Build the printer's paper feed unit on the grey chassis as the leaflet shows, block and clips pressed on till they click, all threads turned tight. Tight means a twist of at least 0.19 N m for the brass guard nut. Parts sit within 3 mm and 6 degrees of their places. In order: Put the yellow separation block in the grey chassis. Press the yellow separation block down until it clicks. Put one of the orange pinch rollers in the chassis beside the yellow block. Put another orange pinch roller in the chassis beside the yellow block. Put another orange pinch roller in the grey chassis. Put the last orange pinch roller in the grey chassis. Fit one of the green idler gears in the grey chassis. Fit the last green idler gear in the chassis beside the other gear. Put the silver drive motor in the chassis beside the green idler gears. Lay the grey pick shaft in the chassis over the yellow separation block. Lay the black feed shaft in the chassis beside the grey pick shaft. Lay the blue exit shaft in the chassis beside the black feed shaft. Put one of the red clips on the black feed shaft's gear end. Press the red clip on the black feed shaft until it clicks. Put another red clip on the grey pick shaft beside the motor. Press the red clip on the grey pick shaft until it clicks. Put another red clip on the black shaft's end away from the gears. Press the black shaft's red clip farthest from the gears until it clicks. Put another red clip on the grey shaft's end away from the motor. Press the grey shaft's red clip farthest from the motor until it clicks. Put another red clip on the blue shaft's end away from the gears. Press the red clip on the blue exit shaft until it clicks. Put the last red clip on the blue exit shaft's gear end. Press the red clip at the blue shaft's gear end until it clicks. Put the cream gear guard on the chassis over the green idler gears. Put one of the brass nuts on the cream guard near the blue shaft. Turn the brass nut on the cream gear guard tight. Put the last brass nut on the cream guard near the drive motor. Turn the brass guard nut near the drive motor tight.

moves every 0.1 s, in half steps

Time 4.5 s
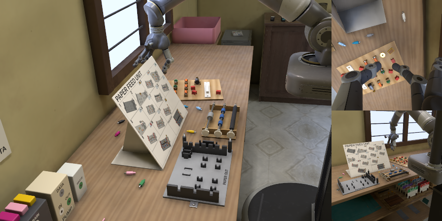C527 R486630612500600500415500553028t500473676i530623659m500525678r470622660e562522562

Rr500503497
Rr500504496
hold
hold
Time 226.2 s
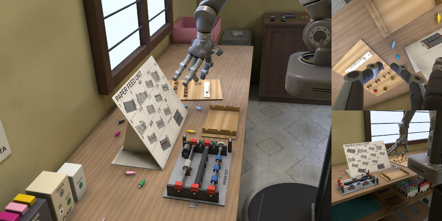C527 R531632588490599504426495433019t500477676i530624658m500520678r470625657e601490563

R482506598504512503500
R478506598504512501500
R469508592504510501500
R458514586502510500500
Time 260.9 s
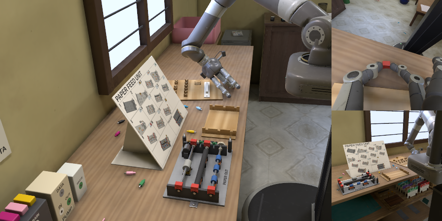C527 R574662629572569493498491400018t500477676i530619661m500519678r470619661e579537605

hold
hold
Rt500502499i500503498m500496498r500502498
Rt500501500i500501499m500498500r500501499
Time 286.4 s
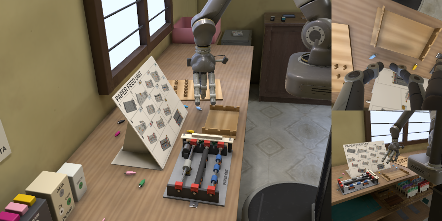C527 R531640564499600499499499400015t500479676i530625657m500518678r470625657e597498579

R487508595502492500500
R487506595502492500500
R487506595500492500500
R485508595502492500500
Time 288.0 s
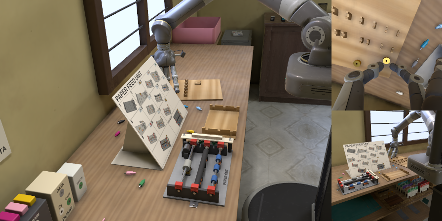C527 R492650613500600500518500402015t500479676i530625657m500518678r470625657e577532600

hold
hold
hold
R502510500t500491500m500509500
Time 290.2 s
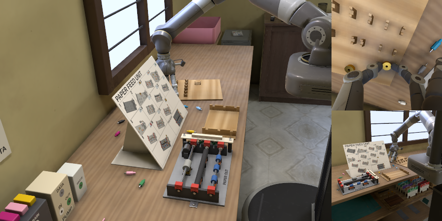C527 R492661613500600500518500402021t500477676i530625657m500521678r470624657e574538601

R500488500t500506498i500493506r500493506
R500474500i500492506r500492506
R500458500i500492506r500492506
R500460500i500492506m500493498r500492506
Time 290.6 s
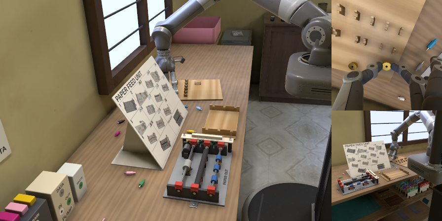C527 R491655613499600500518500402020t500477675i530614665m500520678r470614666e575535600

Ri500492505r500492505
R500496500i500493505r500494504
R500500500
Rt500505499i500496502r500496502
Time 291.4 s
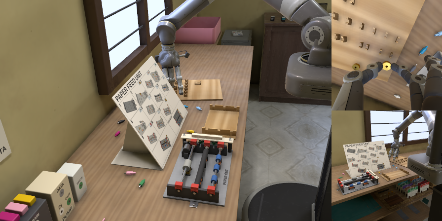C527 R499650612500600500521501402020t500477676i530605671m500521678r470603673e582527601

R582466472498488500500e562434497
R568470441e546438480
R551476418500496498500
R543482408
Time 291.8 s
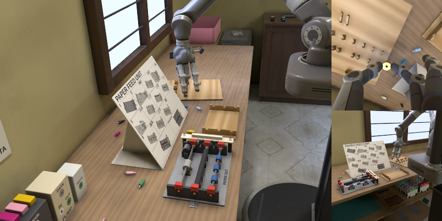C527 R515643601499600500527501404020t500477676i530601673m500521678r470600673e593513597

R537484405498498500500
R535484405
R535484405
R535484405498498498500
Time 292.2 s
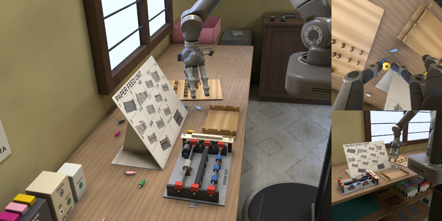C527 R523640580499600500528500404020t500477676i530601673m500521678r470600673e596504588

R535484405
R535484405
R535484405498498500500
R533488404
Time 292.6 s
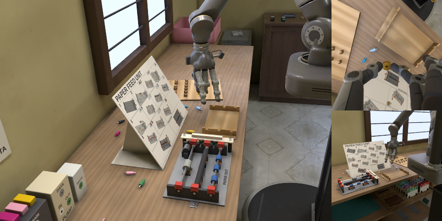C527 R531636558499600500529500404020t500477676i530601673m500521678r470600673e599497577

R531494404498496498500
R530498402498492498500
R528502401498490500500
R528504401498490500500e483500471
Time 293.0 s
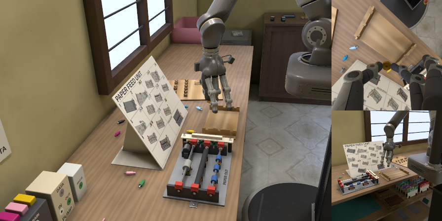C527 R538635536500600499534499406020t500477676i530601673m500521678r470600673e597493568

R526504401498490500500
R526506401498488498500
R526506401498488500500
R524508401498490500500
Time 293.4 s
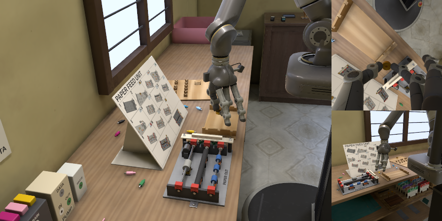C527 R544637514500600499542499409020t500477676i530601673m500521678r470600673e592494559

R524510401498490500500
R522514402498490500500
R516520420498490500500
R511526449
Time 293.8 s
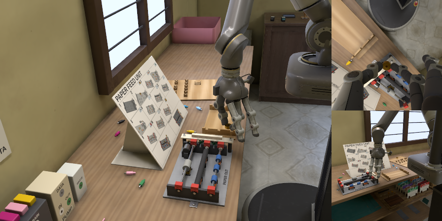C527 R549640493501600499549499413020t500477676i530601673m500521678r470600673e584497549

R504522476498498500500
R501510492
hold
hold
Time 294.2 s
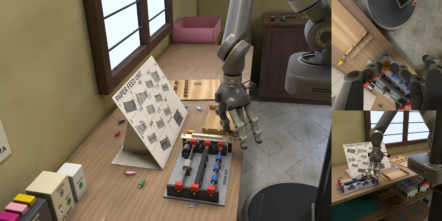C527 R549643490501600498549498413020t500477676i530601673m500521678r470600673e580499547

R500506502500498500500
R500512502502498500500
R500516500502500502500
R500518500502500502500
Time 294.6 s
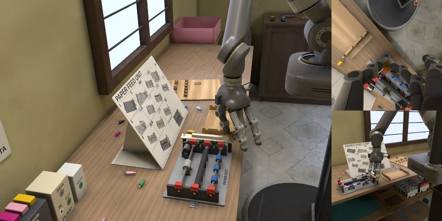C527 R549646490500600499550499413020t500477676i530601673m500521678r470600673e579500546

R500516500
R498512500
hold
R500502500
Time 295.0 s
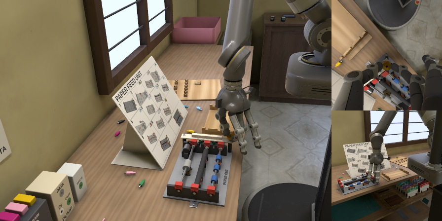C527 R549648490500600500550500413020t500477676i530601673m500521678r470600673e577501544

hold
hold
R498502500500518500500
R498502500500538500500
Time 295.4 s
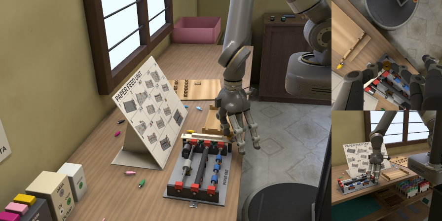C527 R549648490500600500545500411020t500478676i530601673m500521678r470600673e578501544

R500502500500550500500
R500502500500554500500
R500502500500536500500
hold
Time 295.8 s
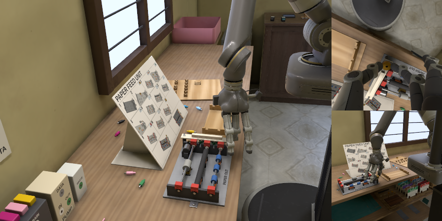C527 R549648490500600500512500401020t500478676i530601673m500521678r470600673e579499541

hold
Rt500504499i500499500m500495499
Rt500501500m500498500
Rt500499500i500501500m500501500
Rt500498500i500501500m500502500
Rt500496500m500503500
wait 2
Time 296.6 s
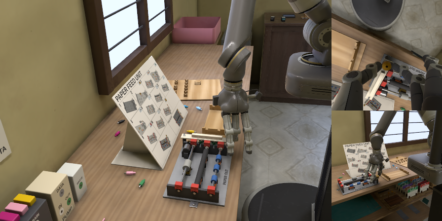C527 R549648490500600500512500401027t500474676i530601673m500524678r470600673e579500540

Ri500511493r500512493
Rt500499500i500516490m500501500r500518489
Ri500516489r500519488
Ri500513490r500514490
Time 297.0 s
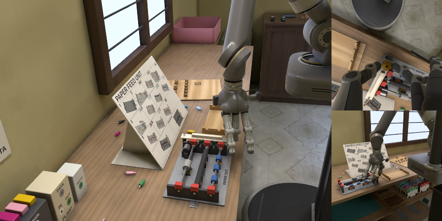C527 R549648490500600500512500401029t500473676i530616664m500525678r470618663e579500540

Ri500509493r500508493
Rr500505496
R504500499i500504497
R525500486496500499500
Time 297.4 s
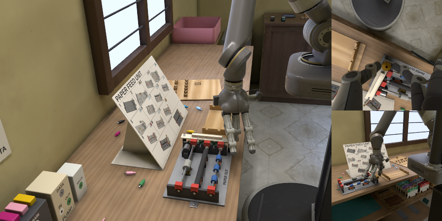C527 R550648489500600499512499401029t500473676i530625657m500525678r470625657e579499540

R542498481494500499500
R528498515496500499500
R497498550
R458500541
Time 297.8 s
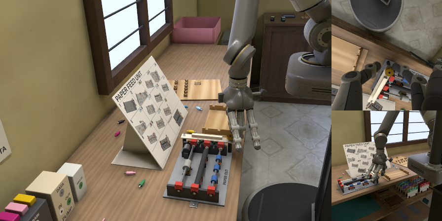C527 R553648494500600497512497401030t500472676i530625657m500526678r470624657e583497543

R436500505
R450500463
R490502443m500490498
R540500460e503496474
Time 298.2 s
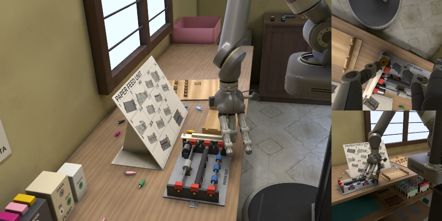C527 R547648486500600497512497401034t500469677i530625657m500526678r470624657e577501542

R566500496m500499500
R551500532t500508498
R508500556t500508498
R460502544t500503499
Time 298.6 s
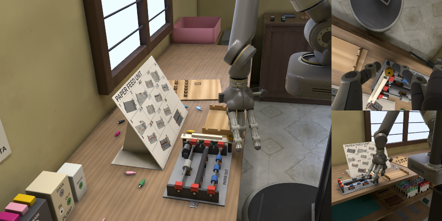C527 R553648494500600497512497401029t500473676i530625657m500525678r470624657e582497544

R434502506
R448500462
R488502441t500499500m500489497
R540498458m500495498
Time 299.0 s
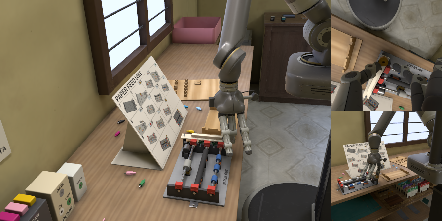C527 R546648486500600497512497401033t500469676i530625657m500525678r470624657e577502542

R568498496m500499499
R553500534t500508499m500501500
R508500558t500509499
R460502542t500503500
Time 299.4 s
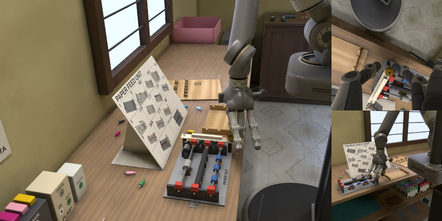C527 R554648493500600497512497401030t500472676i530625657m500525678r470624657e582497543

R434500504
R448500460
R490502441m500489498
R540500460m500495500
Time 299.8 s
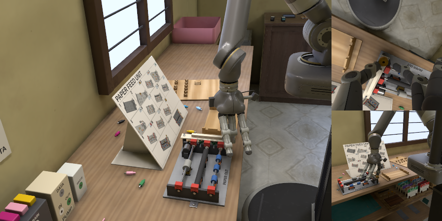C527 R546649487501600497512497401032t500472676i530624657m500526678r470624657e577502542

R566498496m500499500
R551500532t500508498
R508500556t500508498
R460500542t500503499
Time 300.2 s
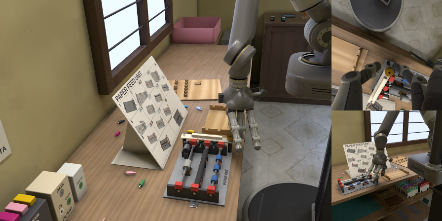C527 R554648493500600497512497401030t500472676i530624657m500525678r470624657e582497543

R434500504
R450500463t500499500m500495499
R490502441m500489498
R540498458m500495499
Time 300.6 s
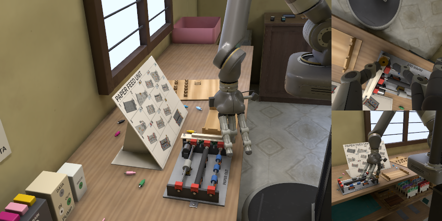C527 R547648486500600497512497401034t500468677i530624657m500525678r470624657e577501542

R566498496t500501500m500499500
R551500534t500508498
R508500556t500509498e515490539
R460500542t500503499
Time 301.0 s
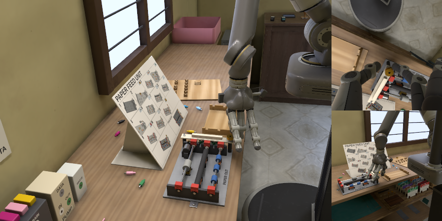C527 R553648494500600497512497401029t500473676i530624657m500525678r470624657e582498544

R434500504t500501500
R450500463
R490502441m500490498
R540500460
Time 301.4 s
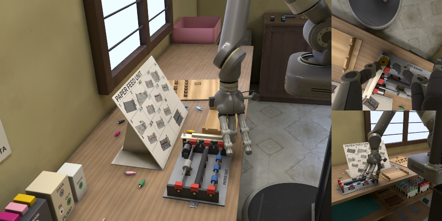C527 R547648486500600497512497401034t500468677i530624657m500526678r470624657e577502542

R566500496m500499500
R553502534
R508500556t500509498
R460500542t500503499
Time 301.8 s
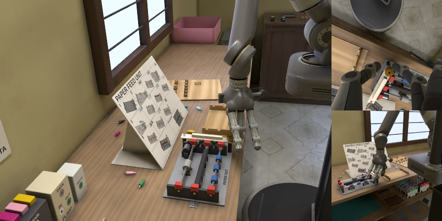C527 R554648493500600497512497401030t500472676i530624657m500525678r470624657e582498543

R434500504t500501500
R448498462
R484500442m500490497
R504498456m500496499
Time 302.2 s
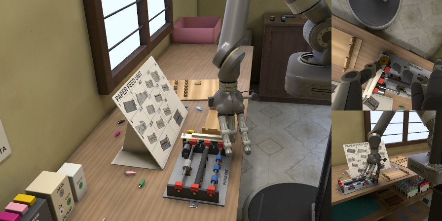C527 R546648486501600497512497401033t500469677i530624657m500525678r470624657e577502542

R505500483
R499500492
Rt500508498m500501500
Rt500509498
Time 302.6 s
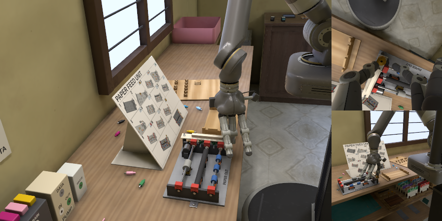C527 R546648486500600498512498401035t500467677i530624657m500525678r470624657e576502541

R505500495t500510497
R537502498t500511497
R566502508t500512497
R553502532t500514496
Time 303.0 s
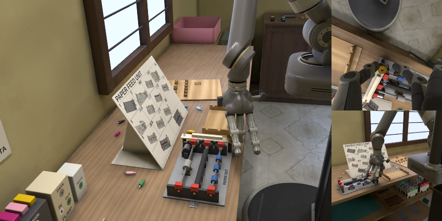C527 R554648488500600497512497401030t500472676i530624657m500526678r470624657e580499540

R509500554t500513497
R458500541t500501500
R434498504t500496501
R450498462t500494502m500495499
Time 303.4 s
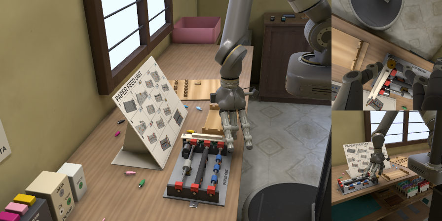C527 R546648492500600496512496401032t500476675i530624657m500531679r470624657e579500545

R492502444500502500500m500489498
R542500461t500497501m500496499
R566500496m500499500
R552502530
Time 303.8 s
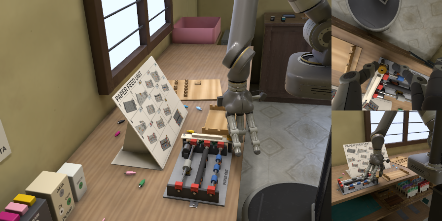C527 R554649488500600497512497401032t500469677i530624657m500525678r470624657e580499540

R509500554t500507498
R458500541t500503499
R434498504t500501500
R450498463e469524494
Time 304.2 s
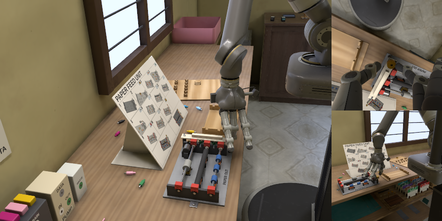C527 R546648492500600496512496401035t500473676i530624657m500531679r470624657e579500545

R492502442m500490498
R540500460m500496499
R566500496m500499500
R551502532t500508498
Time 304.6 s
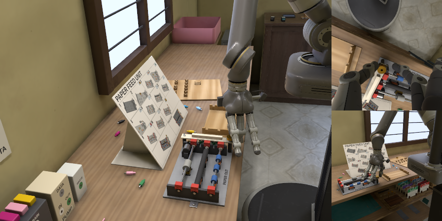C527 R554649488500600497512497401033t500469677i530624657m500525678r470624657e579499541

R508500556t500509498
R460500544t500503499
R436498505
R448498460t500499500
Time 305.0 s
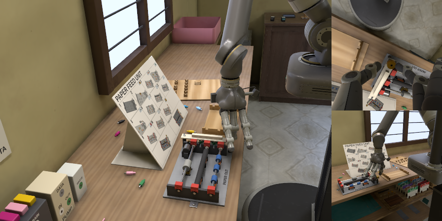C527 R546648492500600496512496401034t500473676i530624657m500531679r470624657e579500546

R488502441m500490497
R540502460m500496499
R568500496m500499500
R551502534t500508499
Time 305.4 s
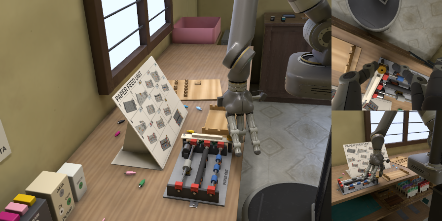C527 R554649488500600497512497401033t500469676i530624657m500525678r470624657e579499540

R506500556t500509498
R460500542t500503499
R436498505t500501500
R450498463
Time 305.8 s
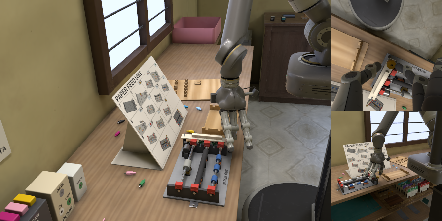C527 R546648492500600496512496401035t500473676i530624657m500531679r470624657e579500546

R490502441m500490498
R540500458
R566500496m500499500
R551502534t500508498
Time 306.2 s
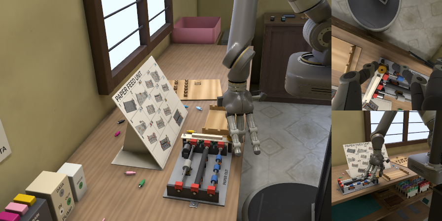C527 R554649488500600497512497401033t500469677i530624657m500525678r470624657e580499540

R508500556t500508498
R460500542t500503499
R436498505t500501500
R448498460e469524494
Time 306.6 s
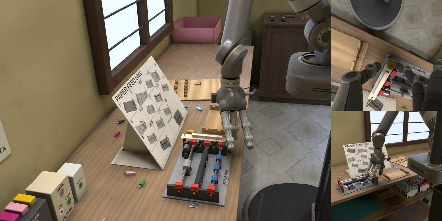C527 R548648493500600496513496401038t500473676i530624657m500535680r470624657e579500546

R488502441t500499500m500489497
R540500460m500496499
R566500496
R553504532t500508498
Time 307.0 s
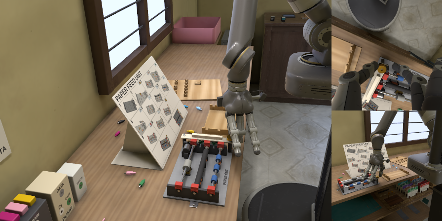C527 R554649488500600497512497401033t500468676i530624657m500525678r470624657e579500541

R508500556t500509498m500501500
R460498544t500503500
R436498505
R448498460
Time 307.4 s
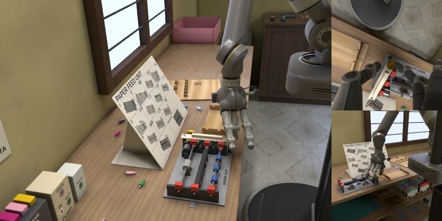C527 R546648492500600496513496401035t500473676i530624657m500531679r470624657e579500546

R476502441m500490498
R502500456m500496500
R506498481
R499500492
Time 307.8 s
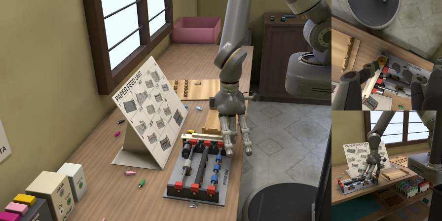C527 R546648486500600497511497401034t500467677i530624657m500525678r470624657e576502541

Rt500507498
R505500495t500509498m500501500
R535502498
R564504507t500511497
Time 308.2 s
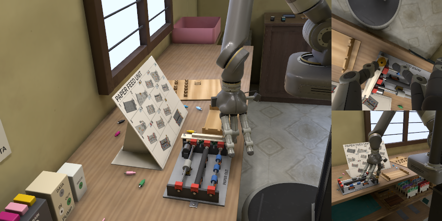C527 R549648487499600497512497401037t500465677i530624657m500525678r470624657e578501541

R561504535t500512497
R517500552500496500500t500513497
R475500526500476498500t500502500
R460502483500454498500t500497501
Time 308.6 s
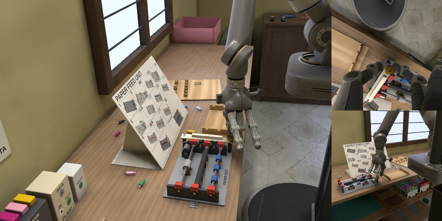C527 R551649492501600497525496403025t500477675i530624657m500526678r470624657e581499545

R472502475500444500500t500495501
R492502490500446500500
R500500500500468500500
R500500500500490500500
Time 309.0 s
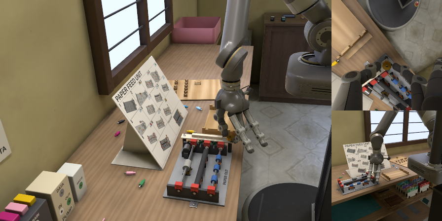C527 R549649490502600497554496416030t500473676i530624657m500526678r470624657e576503547

hold
hold
hold
Rt500505500m500494500
